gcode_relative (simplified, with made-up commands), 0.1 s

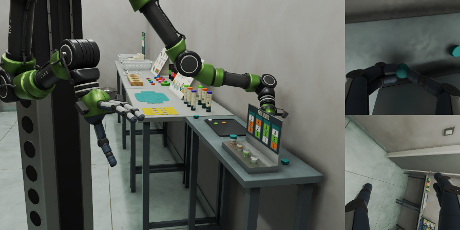R 429 -274 230, 83 -13 -54, 53 -8 84, 126, tips 0 -75 146, 12 74 147, -12 74 147. L 558 464 39, 3 -14 -99, 51 -85 14, 16, tips 0 17 129, 12 -17 131, -12 -17 131. Base. Camera 894 -847 484, -49 83 -26, 86 51 3

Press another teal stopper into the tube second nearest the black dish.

T2 G91 G1 X-14.5 Y12.8 Z3.5 A-0.8 B0.2 C3.6 S1.3
